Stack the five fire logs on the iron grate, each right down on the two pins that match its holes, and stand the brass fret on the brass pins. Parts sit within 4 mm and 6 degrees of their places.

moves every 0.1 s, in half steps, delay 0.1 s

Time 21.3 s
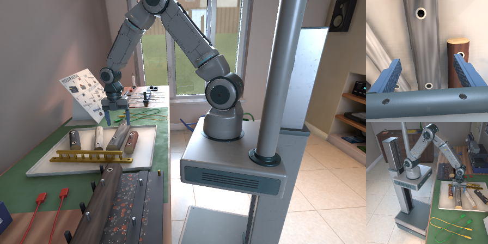C524 R421595457500600500600500504079e480471441

hold
hold
hold
hold
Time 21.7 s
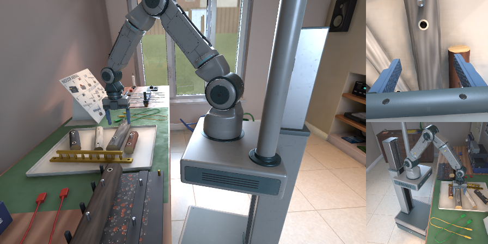C524 R421595460500600500600500504079e479472443

R499512510
R498524518e490518521
R498538518
R497544510
R500546502
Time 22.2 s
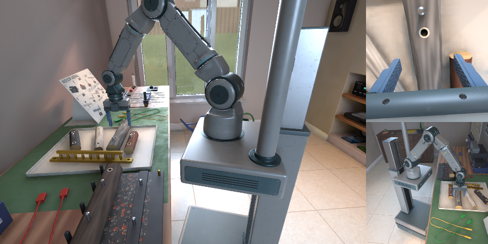C524 R421599463500600500600500504079e477475446

R500542500
R500534500
R500528500
R500518500
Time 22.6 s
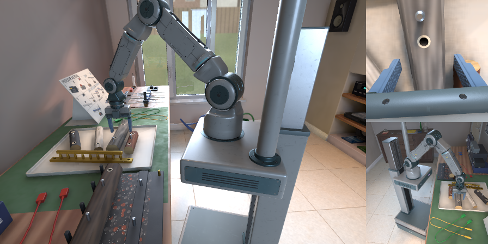C524 R421608463500600500600500504079e473480447

hold
hold
R500498500500500500460
R500498500500500500460
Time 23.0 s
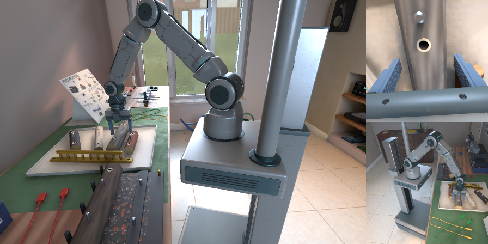C524 R421610463500600500600500504079e472481448

R500500500500500500460
R500500500500500500490
R500500500500500500490
R500500500500500500490
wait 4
R500478500
R500456496
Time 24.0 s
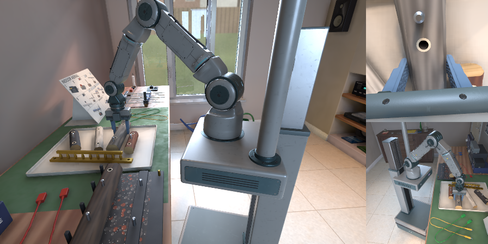C524 R421610463500600500600500504053e472481448

R508430481
R518418460
R529420432
R537432413
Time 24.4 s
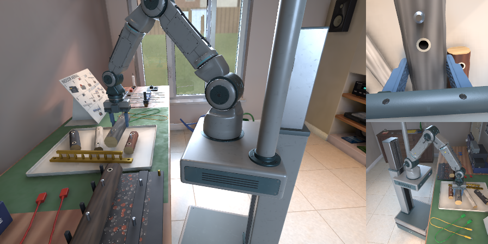C524 R423596458500600500600500504053e478473443

R542446402500498498500
R542454398
R544462396
R545466394498498500500
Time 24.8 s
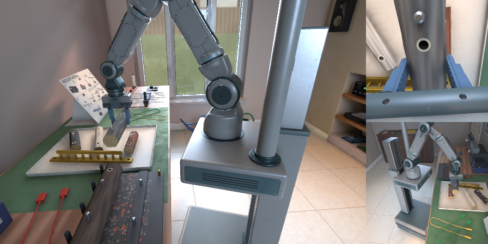C524 R431586438500600501600500505053e488463431

R547472392e546472458
R547478392
R547486392
R545492390
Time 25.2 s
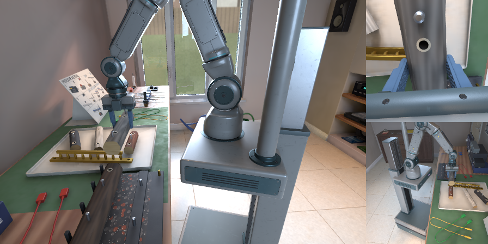C524 R440581417500600500600500505053e498457422

R547498390
R545504390500498500500
R545514392
R545522392
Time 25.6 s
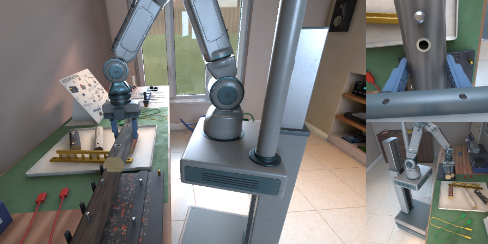C524 R449581395500600501600500506053e502454413

R545526394
R547528394
R544528398498498500500
R540528403
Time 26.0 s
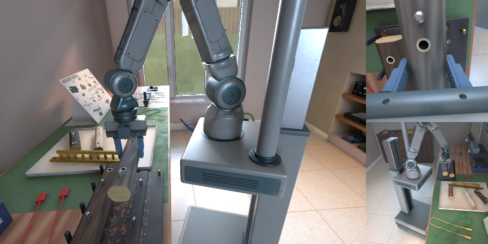C524 R458587374500600501600500506053e500456404

R532522423
R524516444
R513506471
hold
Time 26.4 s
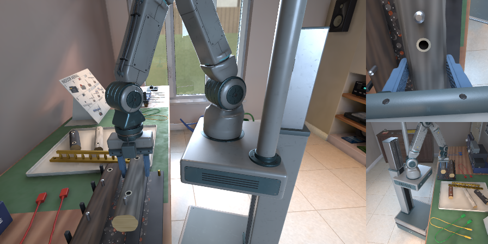C524 R464591359500600501600500507053e497459395

R500498500
hold
hold
R500512500
R500524500
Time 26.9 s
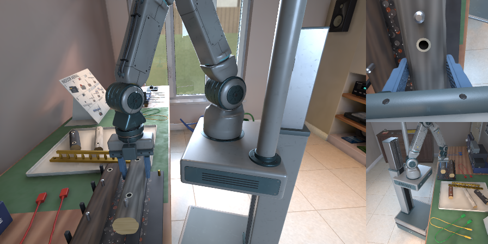C524 R464591359500600500600500507053e497459394

R500528500
R500524500
R502520500
R500520500
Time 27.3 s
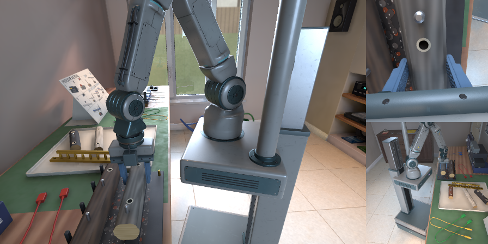C524 R464596359500600500600500507053e494461392

R500522500
R500524500
R500526500
R500522502
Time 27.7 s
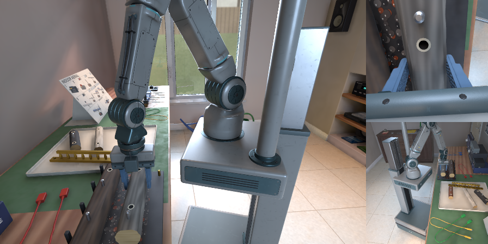C524 R464601359500600500600500507053e491464389

R500514500
hold
hold
R502506502500500500524
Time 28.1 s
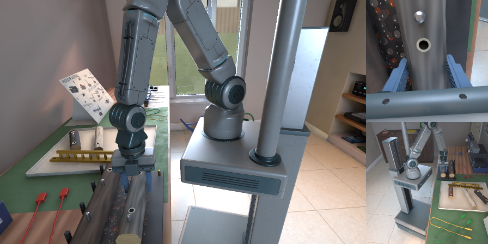C524 R464603359500600500600500507053e489465387

hold
hold
R500500500
hold
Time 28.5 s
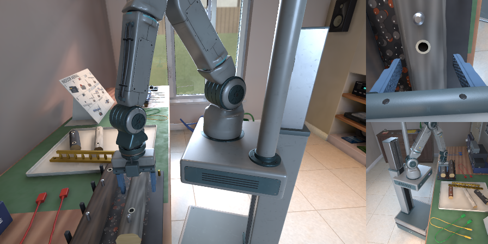C524 R464604359500600500600500507077e489466387

hold
R500480500e506490519
R500456502
R495430514
R491420527
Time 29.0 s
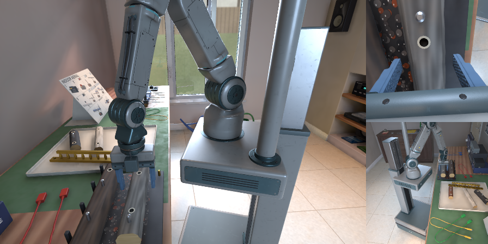C524 R464599359500600500600500507077e490463390

R483424555
R476442582500500498492
R468464601
R463484609
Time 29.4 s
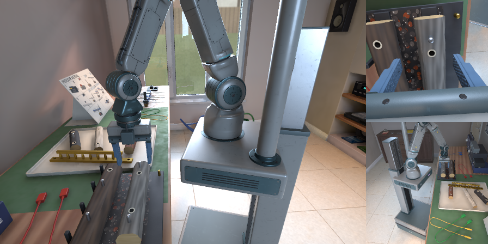C524 R460585371500600500600500507077e501456402

R463498611
R465506611
R465510609
R465516611
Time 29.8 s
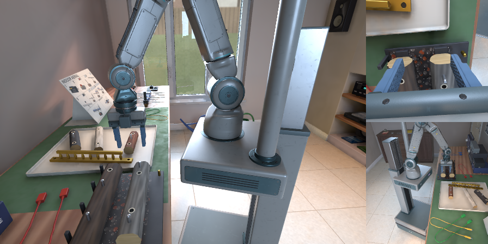C524 R453585393500600499600500507069e502455411

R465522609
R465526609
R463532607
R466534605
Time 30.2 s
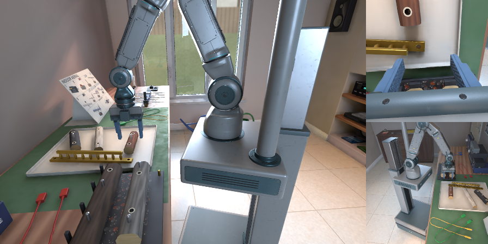C524 R446589415501600500600500507069e496457419

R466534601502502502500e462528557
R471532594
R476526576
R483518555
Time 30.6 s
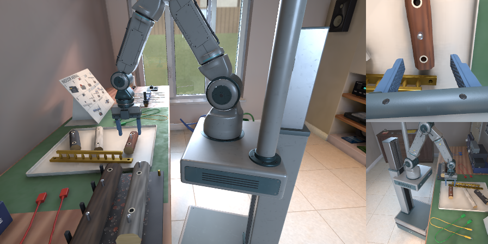C524 R440596435500600500600500506069e488463430

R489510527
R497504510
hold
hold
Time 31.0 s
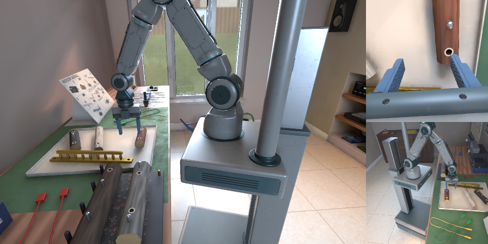C524 R438598440500600500600500506069e486465435

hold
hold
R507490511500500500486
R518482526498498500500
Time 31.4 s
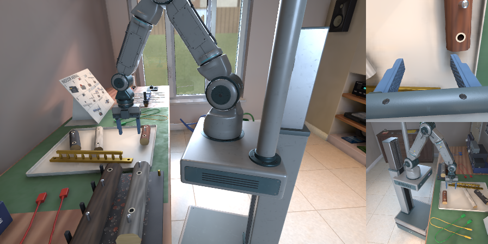C524 R438598440500600500600500506069e486465434

R532476545
R541478558500498500500
R542492562
R541512558500498500500
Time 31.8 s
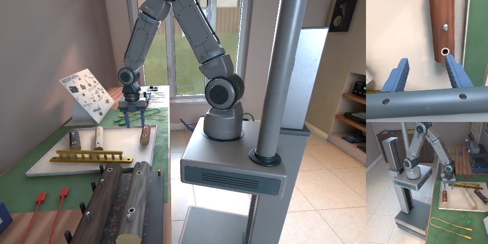C524 R445594449500600500600500508055e492462437

R534524548
R525524537
R512514519
hold
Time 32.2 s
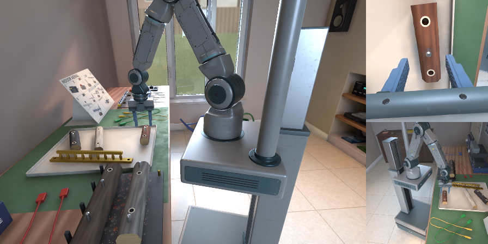C524 R451598458500600500600500508055e494463443

hold
hold
R500500500
R500504500500498500514
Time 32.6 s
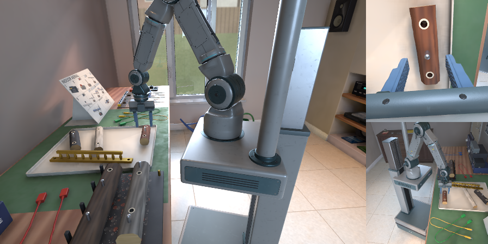C524 R451598458500600500600500508055e494463444

R500518504
R501534508
R499544508
R500546504500498500500
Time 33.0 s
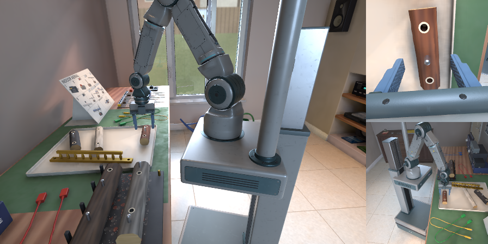C524 R451602459500600500600500509069e491465445

R500542500
R500536500
R500522500
R500508500
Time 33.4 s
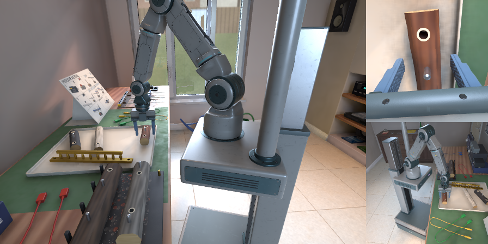C524 R451610459500600500599500510069e485470448

hold
R500498500500500500460
R500500500500500500460
R500500500500500500460
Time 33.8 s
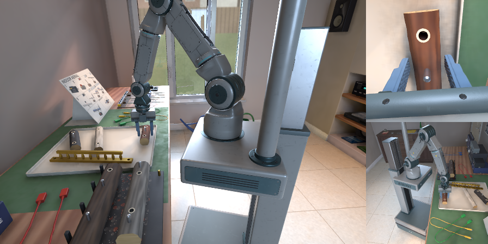C524 R451611459500600500599500510041e484471448

R500500500500500500490
R500500500500500500490
R500500500500500500490
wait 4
R500480500
R500458498
R501430488
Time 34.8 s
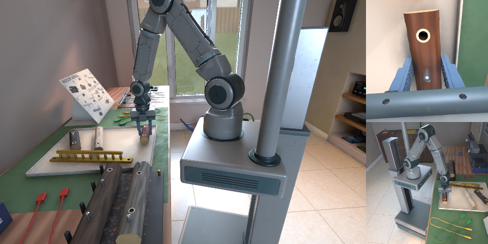C524 R451608459500600500599500510041e485470448

R503416472500498500500e562450462
R501414444500492500500e563450448
R504426418500484498500e554456441
R502446400500472498500
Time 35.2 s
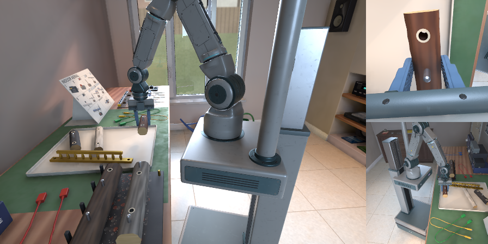C524 R451593452499600500599501513041e496461441

R503460392500466500500
R503470388500462500500
R505476386500460500500
R503480384500460500500
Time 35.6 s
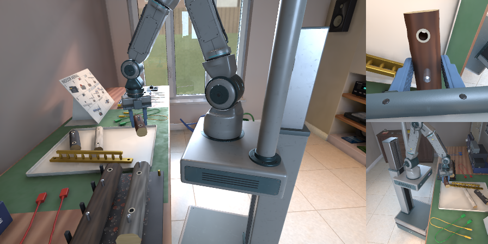C524 R452585430500600501593500536041e503455429

R503482386498460500500
R503482386498460500500
R503484386498460500500
R503486384500460500500
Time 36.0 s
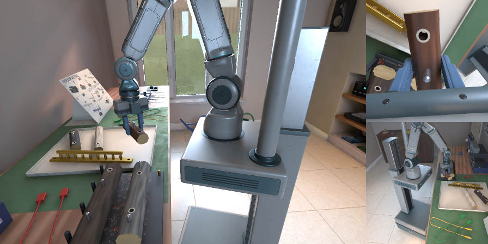C524 R452581407500600500580500561041e506453421

R503486384500460500500
R503490384500460500500
R503492384498460500500e470512481
R503494384498460500500
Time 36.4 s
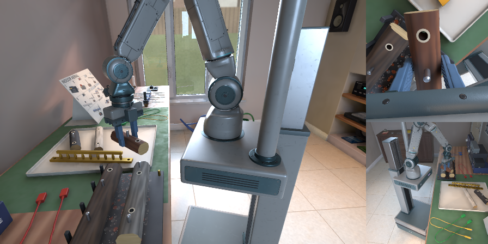C524 R453579384500600501560500580041e504454415

R503496384498460500500
R503498384500460500500
R501502384500460500500
R501502384498462500500
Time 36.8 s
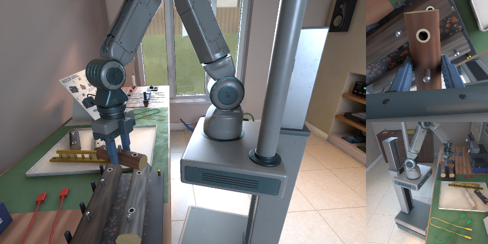C524 R454578361500600501535499594041e496457409

R503502384498464500500
R503502390500470500500
R504502398500478500500
R502502418498488500500
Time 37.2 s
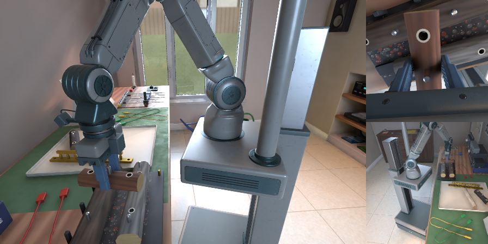C524 R454579338500600501512499599041e487463399

R502500440498494500500
R501500470
hold
R500498500
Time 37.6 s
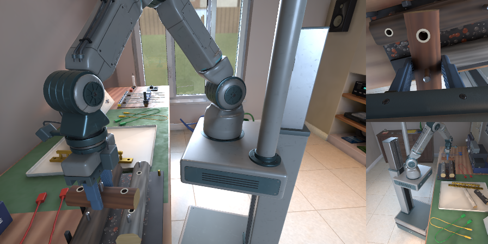C524 R454579327500600500508500600041e483468392

hold
hold
R500514500e488508499
R500526498
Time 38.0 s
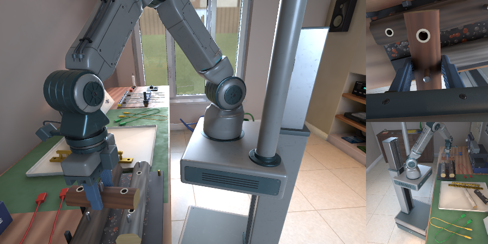C524 R454579327500600500508500600041e483468392

R500534498
R500530500
R500524502
R500520500
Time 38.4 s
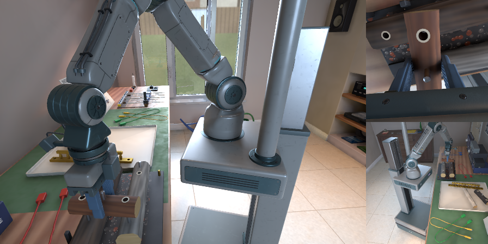C524 R454586327500600500508500600041e480470390

R500520500
R500524500
R500524502
R500522500
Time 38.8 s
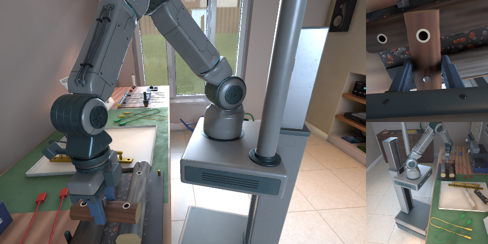C524 R454590327500600500508500600041e478472389

R502514500
hold
hold
R500504500500500500525
hold
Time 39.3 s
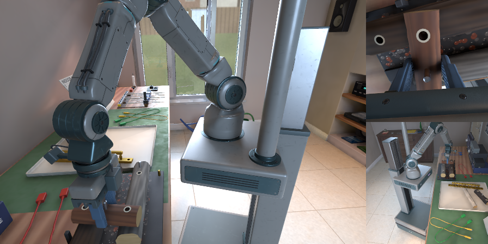C524 R454592327500600500508500600041e477473387

hold
hold
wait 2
R500480502
R498458504
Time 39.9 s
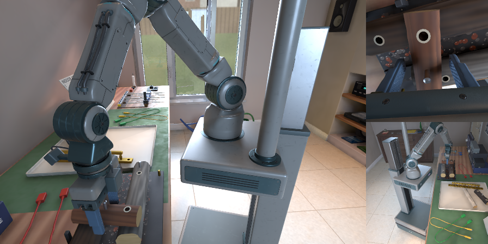C524 R454593327500600500508500600066e477474387

R493436511
R484428525500502500500
R465438549500504500500
R449456571500508500504e512480557
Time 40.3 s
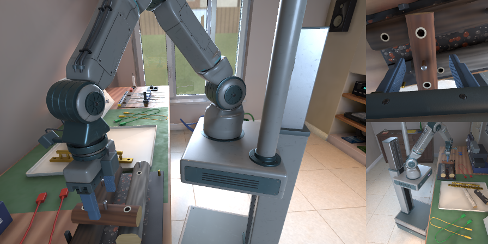C524 R453582329500600500509500600066e481468392

R437484588500516500500e500490556
R434502594500520500500e493496550
R434512594500524500500
R433518592500526500500
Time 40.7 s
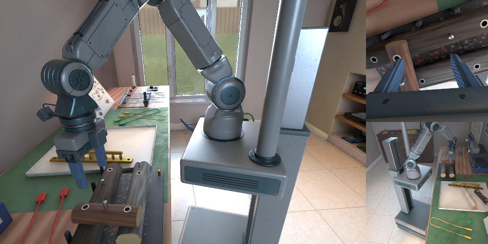C524 R442577345500600500518500598070e482465403

R433520594502526500500
R433520594502526500500
R434518594500526500500
R434520594500526500500
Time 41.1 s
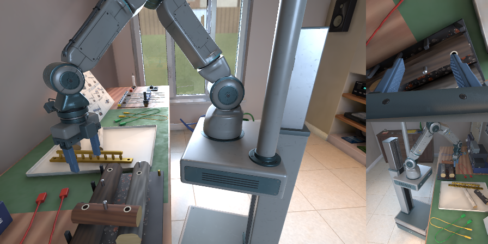C524 R428580364500600500535500594070e479467410

R433520594500526500500
R433518592500526500500e472524539
R433518592500526500500e472526541
R434520594500526502500e472528539
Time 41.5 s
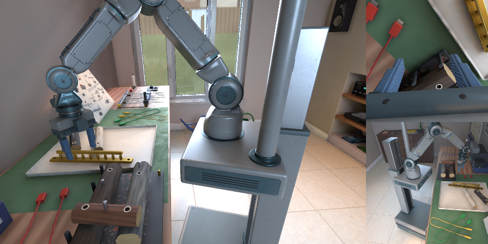C524 R415584382501600500551500586070e474471418

R435520592500526502500e472530537
R435520592500526500500e470534535
R433518594502526500500e468538535
R433520592502526500500
